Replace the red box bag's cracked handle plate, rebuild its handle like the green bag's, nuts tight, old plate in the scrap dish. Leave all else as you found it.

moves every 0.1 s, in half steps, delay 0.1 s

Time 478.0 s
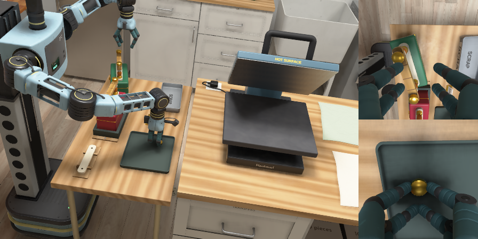C537 R499764555499600500489500401018t519484631i519518631m481506627r481495627e433695519 L457706663500600500599500488044t519530631i519470631m481470631r481530631e416675724

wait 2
Rt500512495i501480492m500490495r500509495
Rt500504499i500493498m500497499r500503499
Rt500499500i500501500m500501500r500499500
Rt500497500i500503500m500503500r500497500
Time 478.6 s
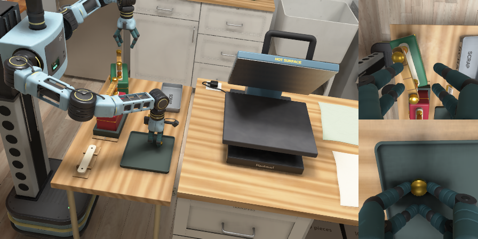C537 R499764555500600500489500401019t519483631i519519631m481506628r481494627e433696519 L457706663500600500599500488044t519530631i519470631m481470631r481530631e416675724

Rt500495500i500505500m500505500r500495500
Rt500490500i500510500m500514502r500486502
Rt500493500i500508500m500515503r500485503
Ri500502500m500513503r500487503
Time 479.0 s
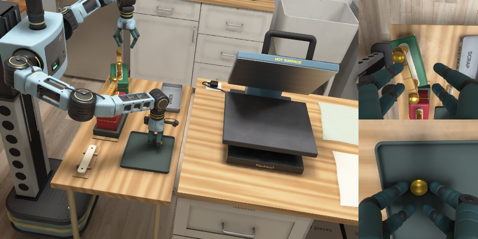C537 R499764555500600500489500401034t519476631i519526631m481515629r481486629e433696519 L457706663500600500599500488044t519530631i519470631m481470631r481530631e416675724

Rr500492502
Rm500505501r500495501
R498498498
R498488498
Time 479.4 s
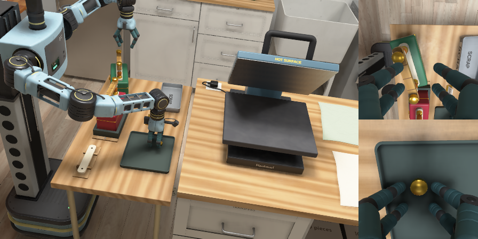C537 R499764555500600500489500401037t519474631i519527631m481525631r481475631e433696519 L457706663500600500599500488044t519530631i519470631m481470631r481530631e416675724

R498474500
R496450502500504500500
R491430507500510500500e501464492
R480418524500532500500
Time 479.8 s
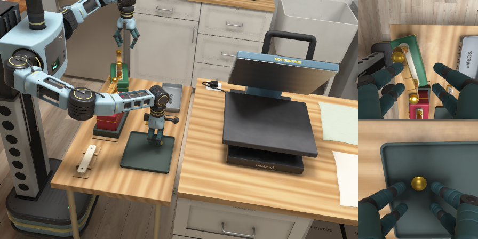C537 R499759555500600500487500401036t519474631i519526631m481526631r481474631e433694518 L457706663500600500599500488044t519530631i519470631m481470631r481530631e416675724

R468418545500556500500
R458424562500578500500
R455430572500592500500
R453432576500598500500
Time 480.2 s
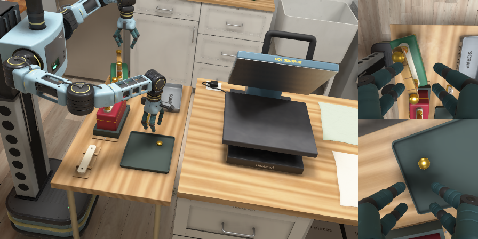C537 R495747562500600500461500408036t519474631i519526631m481526631r481474631e433687517 L457706663500600500599500488044t519530631i519470631m481470631r481530631e416675724

R453434576502598502500
R455434574502598502500
R457434572502600502500
R457434568500600500500
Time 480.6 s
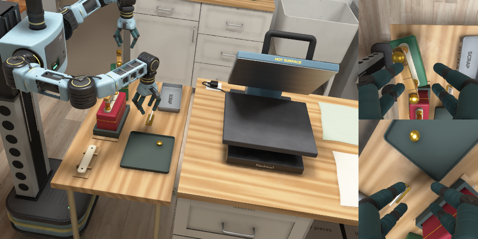C537 R487735575500600500417501445036t519474631i519526631m481526631r481474631e434682520 L457706663500600500599500488044t519530631i519470631m481470631r481530631e416675724

R458434566500600500500
R458434562500600500500
R458436560502600502500
R458438558502600502500
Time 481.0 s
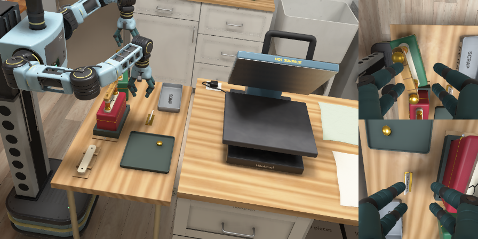C537 R481723587501600500400501502036t519474631i519526631m481526631r481474631e436677525 L457706663500600500599500488044t519530631i519470631m481470631r481530631e416675724

R455440554502600502500m500501500r500499500
R447448547500600500500
R438458540500598500500e497464516
R427470533500598500500
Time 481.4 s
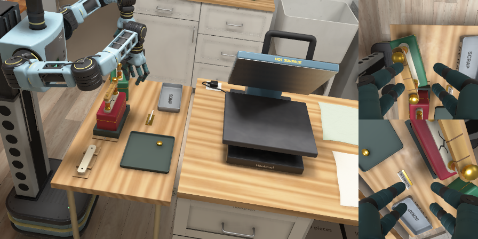C537 R472712598500600500423501564036t519474631i519526631m481526631r481474631e436671531 L457706663500600500599500488044t519530631i519470631m481470631r481530631e416675724

R419482525502596500500
R424496515502582502500
R437506510502566502500
R457524506502542502500
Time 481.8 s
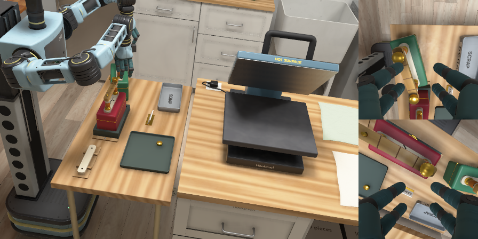C537 R459709603501600500467500594036t519474631i519526631m481527631r481474631e435666531 L456706663500600500599500488044t519530631i519470631m481470631r481530631e416674724

R478536502500522502500
R490540499
R496534498500502500500
R496520498
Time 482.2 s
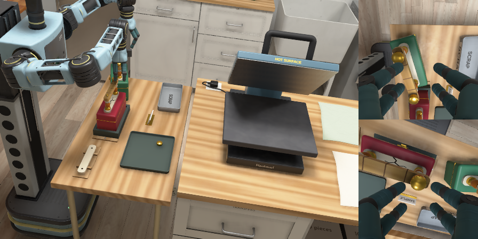C537 R455714603500600500480500598036t519474631i519526631m481527631r481474631e435667530 L457706663500600500599500488044t519530631i519470631m481470631r481530631e416674724

hold
R498502498
hold
R498500498
hold
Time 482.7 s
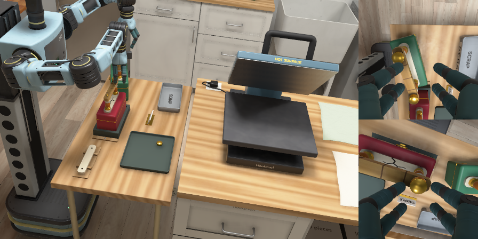C537 R455717603500600500481500598036t519474631i519526631m481527631r481474631e436668530 L457706663500600500599500488044t519530631i519470631m481470631r481530631e416674724

hold
R496500498
Rt500512500i500488500m500488500r500512500
hold
Rt500504500i500497500m500497500r500503500
Rt500506497i500489496m500490496r500510496
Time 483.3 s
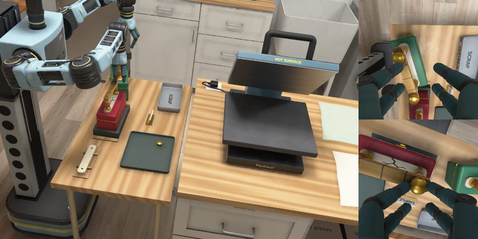C537 R455717603500600500481500598021t519482632i519519632m481518631r481482631e436668529 L457706663500600500599500488044t519530631i519470631m481470631r481530631e416674724

Rt500514494i500478490m500480491r500519491
Rt500520490i500468483m500470484r500529484
R496498500502492500500m500478488r500522488
R496496504502474500500t499520491i500468484m500483490r500517491
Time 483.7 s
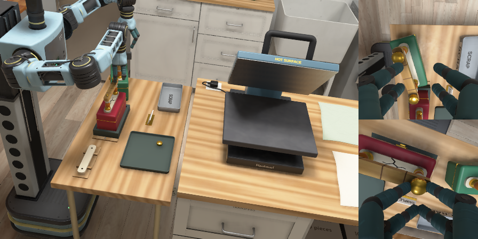C537 R455718603500600500480500598018t519484630i519518631m481505626r481494626e436668529 L457706663500600500599500488044t519530631i519470631m481470631r481530631e416674724

R493496505500456500500
R493496507500446500500
R493496507500442500500
R493496507500440500500
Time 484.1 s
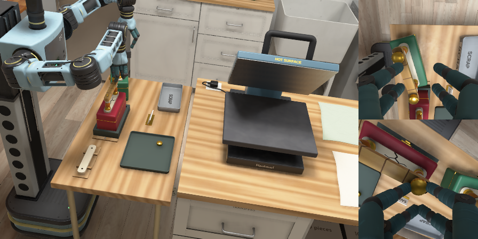C537 R455718604500600500456500590018t518484630i519518631m481505626r481495626e436669530 L457706663500600500599500488044t519530631i519470631m481470631r481530631e416674724

R491496507500440500500
R491496507500440500500
R489496505500442500500
R489496505500442500500
